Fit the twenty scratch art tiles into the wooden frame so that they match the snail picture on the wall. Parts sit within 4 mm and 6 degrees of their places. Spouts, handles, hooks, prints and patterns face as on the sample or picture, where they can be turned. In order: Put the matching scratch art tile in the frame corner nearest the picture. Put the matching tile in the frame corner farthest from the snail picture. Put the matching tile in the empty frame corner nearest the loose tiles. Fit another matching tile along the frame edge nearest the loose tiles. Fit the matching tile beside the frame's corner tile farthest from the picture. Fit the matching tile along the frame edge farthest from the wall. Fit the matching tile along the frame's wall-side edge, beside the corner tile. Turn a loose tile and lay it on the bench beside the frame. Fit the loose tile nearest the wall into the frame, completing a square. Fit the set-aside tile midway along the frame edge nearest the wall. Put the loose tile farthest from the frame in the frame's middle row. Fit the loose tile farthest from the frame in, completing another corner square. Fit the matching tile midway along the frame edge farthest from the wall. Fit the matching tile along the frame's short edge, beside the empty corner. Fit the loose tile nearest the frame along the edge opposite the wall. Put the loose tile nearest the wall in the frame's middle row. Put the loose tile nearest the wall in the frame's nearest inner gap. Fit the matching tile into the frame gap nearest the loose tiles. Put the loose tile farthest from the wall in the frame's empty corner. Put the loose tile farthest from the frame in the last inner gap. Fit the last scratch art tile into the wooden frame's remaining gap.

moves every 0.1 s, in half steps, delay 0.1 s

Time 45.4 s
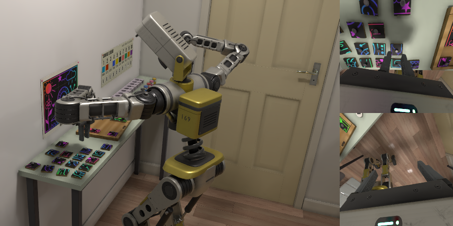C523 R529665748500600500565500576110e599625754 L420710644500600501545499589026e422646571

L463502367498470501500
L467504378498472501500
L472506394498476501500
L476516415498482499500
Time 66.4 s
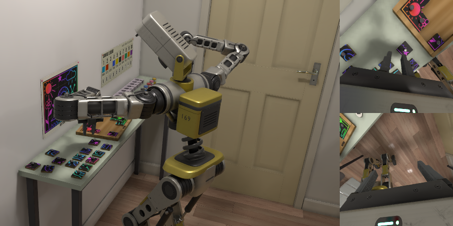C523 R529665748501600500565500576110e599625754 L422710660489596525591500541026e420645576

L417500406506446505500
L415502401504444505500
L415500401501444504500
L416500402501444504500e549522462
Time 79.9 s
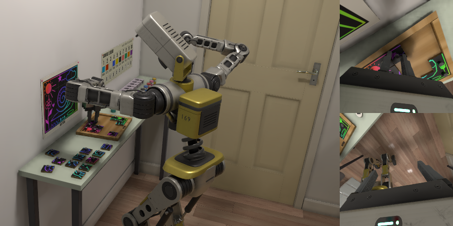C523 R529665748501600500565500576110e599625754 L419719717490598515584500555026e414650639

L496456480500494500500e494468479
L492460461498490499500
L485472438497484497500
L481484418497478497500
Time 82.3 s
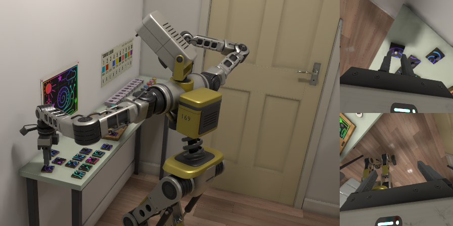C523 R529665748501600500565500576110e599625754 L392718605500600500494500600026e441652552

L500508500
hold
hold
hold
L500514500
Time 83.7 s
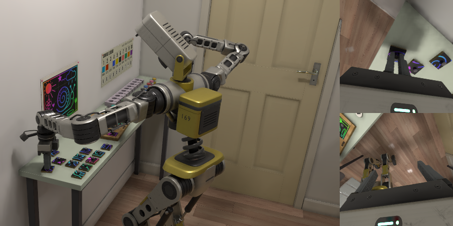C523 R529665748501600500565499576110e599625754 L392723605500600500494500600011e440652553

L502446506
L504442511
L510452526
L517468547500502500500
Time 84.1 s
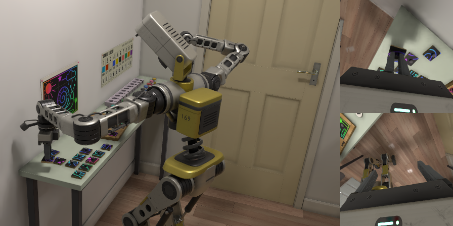C523 R529665748501600500565500576110e599625754 L393711606500600500494500600011e441652552

L524482570500504500500
L529492587500504500500
L534498603500504500500
L539500614500506500500
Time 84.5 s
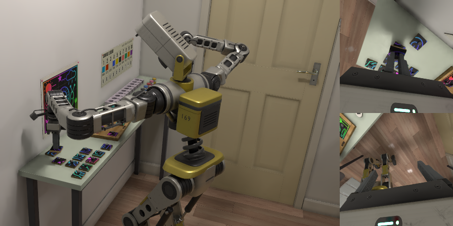C523 R529665748501600500565499576110e599625754 L398708623500600500496500600011e434650558

Re502500499 L540500617e434480579
L540500617502504499500e438476592
L540498617502506499500
L540502617502506499500
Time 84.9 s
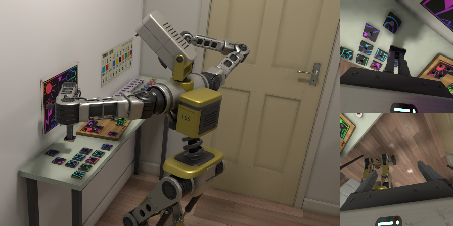C523 R529665748501600500565499576110e599625754 L407707649500600500500500600011e420646575

L540500617500504500500
L540500617500504500500
L540500617502506499500e481486617
L540500617502506499500
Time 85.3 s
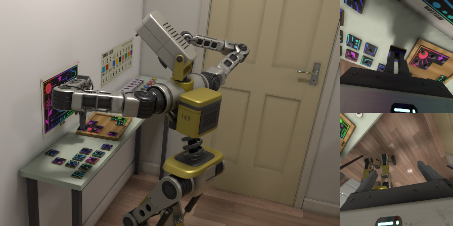C523 R529665748501600500565499576110e599625754 L416708674500600499504501600011e411644600

L538498616502506501500
L540500615502506499500
L537502606
L533506593500504500500
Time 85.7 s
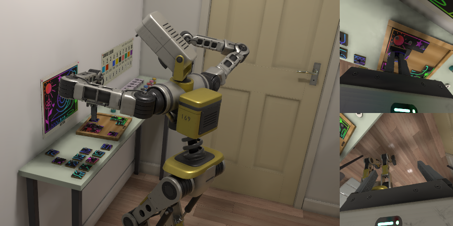C523 R529665748501600500565499576110e599625754 L425708700500600499508500600011e411643627

L524516572
L516528554502504501500
L511534534
L506534519
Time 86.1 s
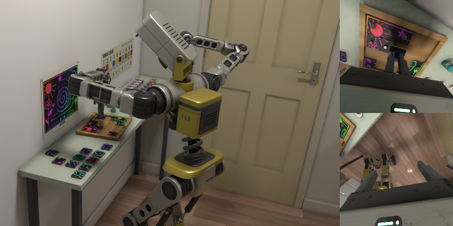C523 R529665748501600500565499576110e599625754 L430712714500600500510500599011e416645643

L502528508500500500500
L499518502
L498508501
L500502500
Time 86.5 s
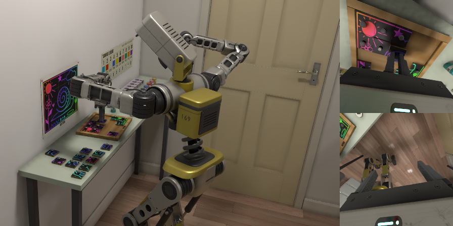C523 R529665748501600500565499576110e599625754 L430717716500600500511500599011e417649646

hold
hold
L498510501499500496500
L498518499500502494500
L495518497
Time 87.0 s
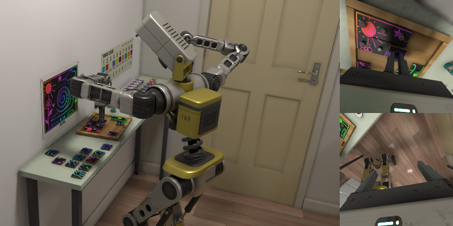C523 R529665748500600500565500576110e599625754 L430718716501600500510500599011e417650646

L493512498
L495506497
L498504499500500500515
hold
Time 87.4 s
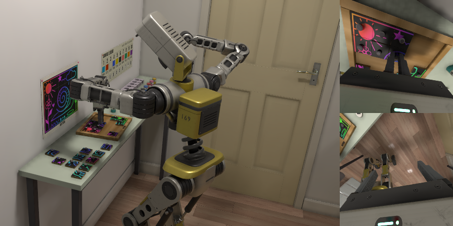C523 R529665748500600500565500576110e599625754 L429721716503600500511500599011e417651646

hold
hold
L500496500
L499480498
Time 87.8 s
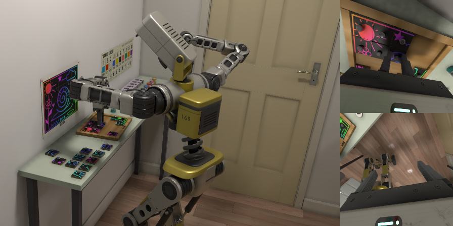C523 R529665748500600500565500576110e599625754 L429721716503600500511500599026e417652646

L500462494500496500500
L500454479500488500500
L498458461498480501500
L493470437500468500500e479470437
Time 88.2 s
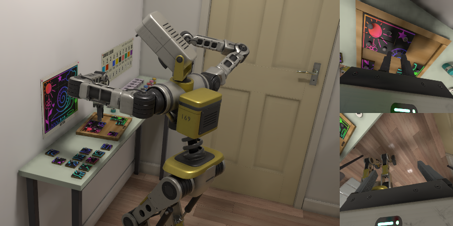C523 R529665748501600500565500576110e599625754 L429713712503600500505500600026e416648643

L491482415500456500500e475478420
L488492393500446500500e476486394
L484498379500438500500
L482502374498434501500
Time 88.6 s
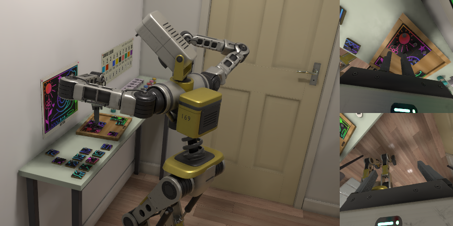C523 R529665748500600500565500576110e599625754 L427710692502600502470499596026e411643625

L484500373498434499500
L483500371498434499500
L483500371498434501500
L486502373498434501500
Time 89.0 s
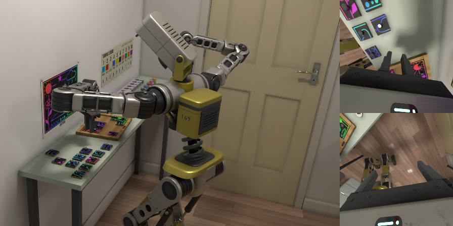C523 R529665748500600500565500576110e599625754 L423710664501600502428500569026e412644596

L488502372498434501500
L490500371498436501500
L496500371498436499500
L500500372498434499500
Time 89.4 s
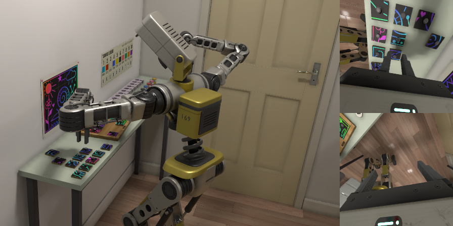C523 R529665748500600500565500576110e599625754 L421710636500600502404500527026e426649567

L505500373498436501500
L510502382496442501500e622530427
L513506398498448499500e609528452
L511516421498460499500e588518467
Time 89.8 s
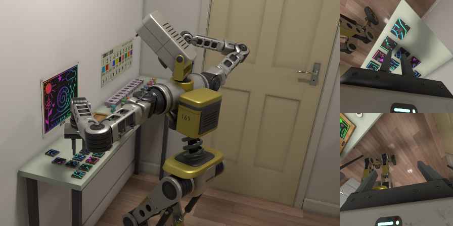C523 R529665748500600500565500576110e599625754 L423710610500600501402500481026e452655546

L511526440498470499500e565506480
L507532462498480501500e543506489
L503534476498490501500e524504495
L501526489500496500500e511500496
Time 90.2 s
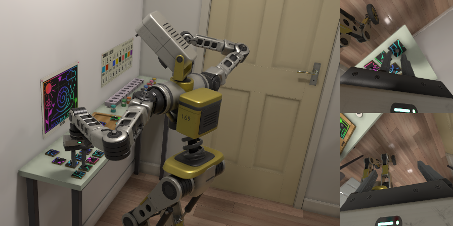C523 R529665748501600500565500576110e599625754 L425716599500600500408500461026e467658541

L501516498
hold
L500502500
hold
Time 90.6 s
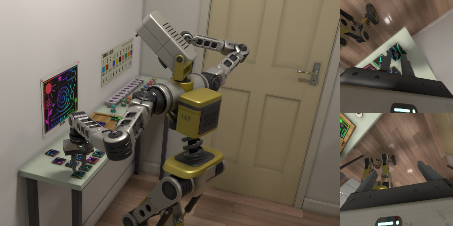C523 R529665748501600500565500576110e599625754 L425719598500600500408500460026e468657541

hold
L500514500
L498526501
L498520501
L500508500500500500474
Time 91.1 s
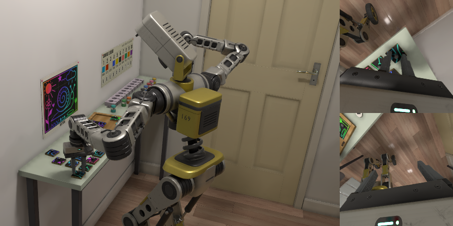C523 R529665748501600500565499576110e599625754 L425723598500600500408500460026e468657541

hold
hold
hold
hold
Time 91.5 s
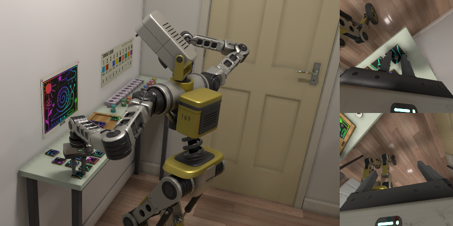C523 R529665748501600500565499576110e599625754 L425723598500600500408500460015e468657541

hold
L500498500
L500480500
L501460502
L500446506500504500500e502508499
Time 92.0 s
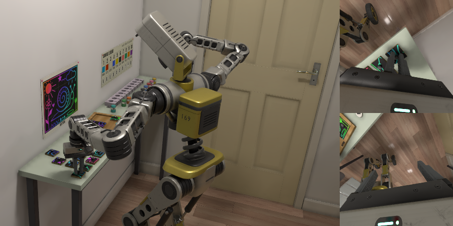C523 R529665748501600500565499576110e599625754 L425720598500600500408500460011e468657541

L498442513500508500500
L497454532500522500500
L496468554499538498500
L493482580499554498500
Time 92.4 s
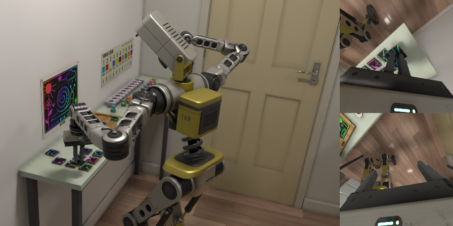C523 R529665748500600500565499576110e599625754 L425710601499600500405500468011e465657541

L496492602500568500500
L501498619500580500500
L506500630500590500500
L510500635502594499500
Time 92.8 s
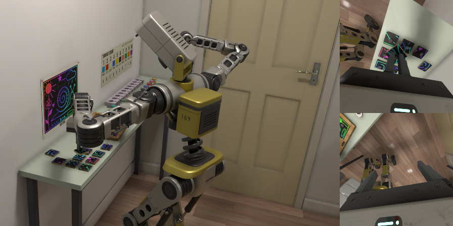C523 R529665748501600500565499576110e599625754 L424707622500600499402500517011e440652553

L515500636502594499500e396468632
L520500634502594499500e415466639
L523500635502594501500
L525500635502594499500
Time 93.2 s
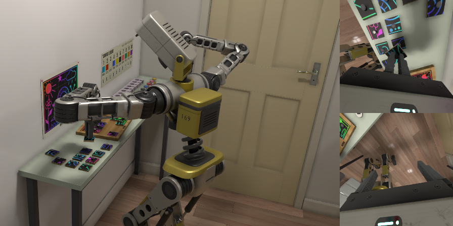C523 R529665748501600500565499576110e599625754 L427708652500600499437501578011e417645581

L528500634502594499500
L528500634502594499500
L530498633502594499500e504494641
L528498634502594501500
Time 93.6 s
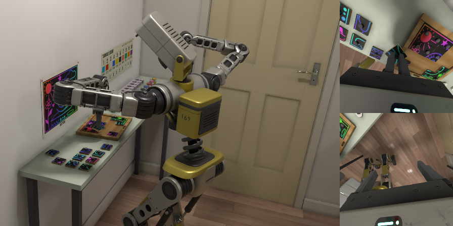C523 R529665748501600500565499576110e599625754 L434708685501600499512501599011e410642621

L528500632502592501500
L524504620502584499500
L520506605502574499500
L513516584502558501500
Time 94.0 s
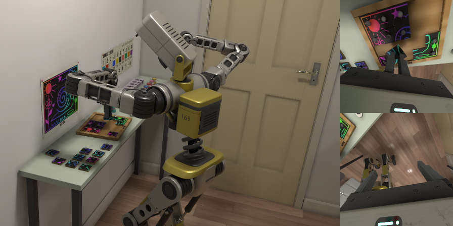C523 R529665748501600500565499576110e599625754 L441708712501600499571500571011e418645647

L509526564502544501500
L502534541501528502500
L499534523501516502500
L499528511500508500500
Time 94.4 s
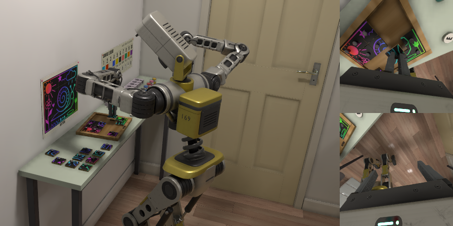C523 R529665748501600500565499576110e599625754 L443713723500600500588500548011e422648655

L499518502
hold
hold
hold
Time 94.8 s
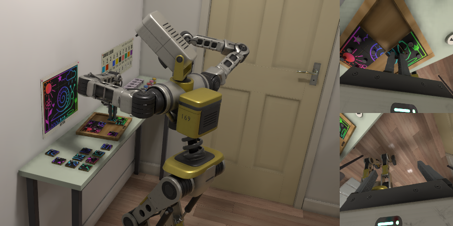C523 R529665748501600500565499576110e599625754 L443717725500600500589500545011e423650656

L498502501502494499500
L499506502500490500500
L500510500500492500500
L500512500
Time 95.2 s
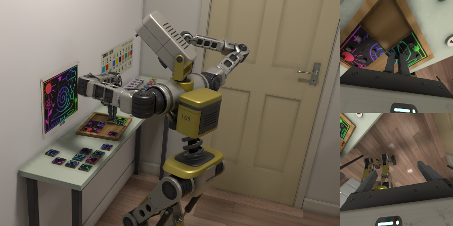C523 R529665748501600500565499576110e599625754 L443718725500600500588500548011e423651656

L501512502
L501510504
L503506503
L501504502500500500515
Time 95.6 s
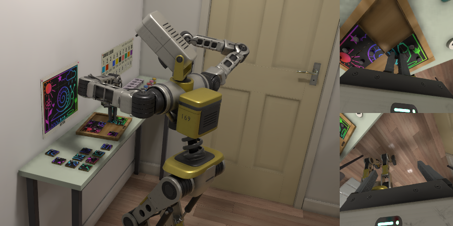C523 R529665748501600500565500576110e599625754 L443720725500600500587500549011e424652657

hold
L500502500
hold
L499498498
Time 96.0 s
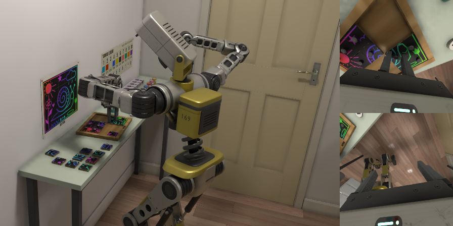C523 R529665748501600500565500576110e599625754 L443721725500600500587500549026e424652657

L499480498
L499462496500498500500
L495456483500494500500
L491460465500486500500
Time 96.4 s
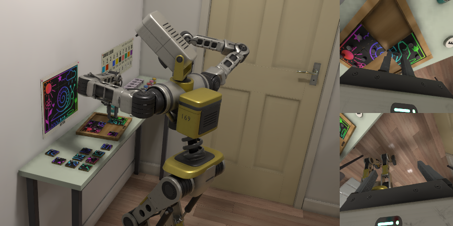C523 R529665748500600500565500576110e599625754 L442714724500600500586500551026e422649655

L484472442500476500500
L480482422500470500500e464476431
L474492403500462500500
L471498392499456498500
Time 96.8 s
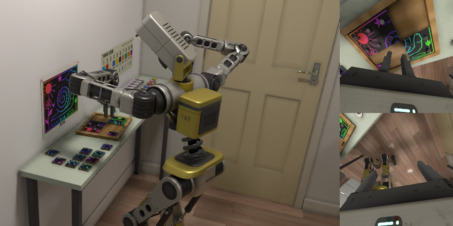C523 R529665748500600500565500576110e599625754 L439710710500600501575500566026e417645645

L469500386498454499500
L471502385498454501500
L471502385498454501500
L469500384499454498500
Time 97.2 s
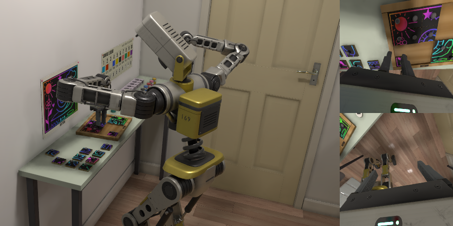C523 R529665748500600500565500576110e599625754 L433710686500600500548500588026e410644621

L469500384500456500500
L471500385498456501500
L471500385498454499500e536506378
L470502388498454499500e547508381
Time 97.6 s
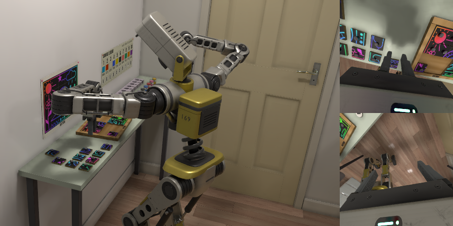C523 R529665748500600500565500576110e599625754 L425710657500600500511500599026e415646586

L473504397500460500500e555514393
L477506411500466500500
L480514429498472501500
L485526446498478501500
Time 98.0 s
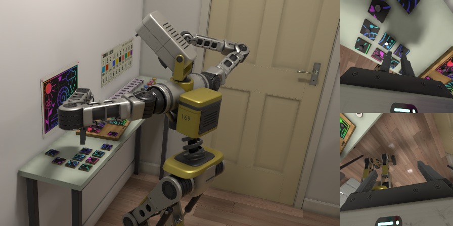C523 R529665748500600500565500576110e599625754 L420711639500600501486499599026e424648569

L491532465498486501500
L496532480500492500500
L497526490
L499518496
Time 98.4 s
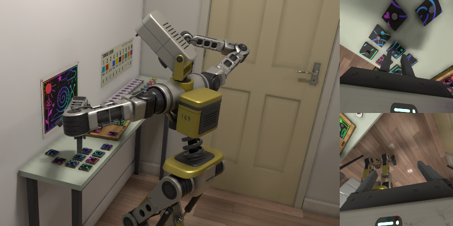C523 R529665748500600500565500576110e599625754 L419718632500600500477500597026e430650562

hold
hold
hold
L501514502
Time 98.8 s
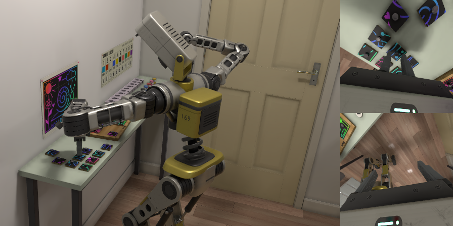C523 R529665748501600500565499576110e599625754 L419719632500600500477500597026e430650562

L501526502
L498522501
L498508499500500500474
L500502500
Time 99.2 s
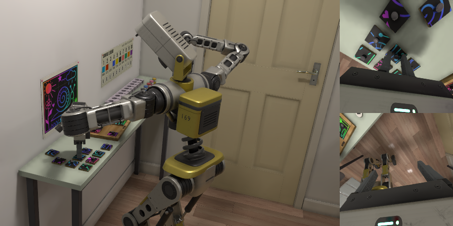C523 R529665748501600500565499576110e599625754 L419723632500600500477500597026e429651563

hold
hold
L500496500
L500480500
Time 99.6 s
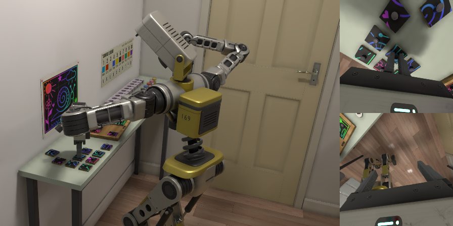C523 R529665748501600500565499576110e599625754 L419723632500600500477500597011e429651563

L500460500
L503446503
L505442511500504500500
L510452526498514501500
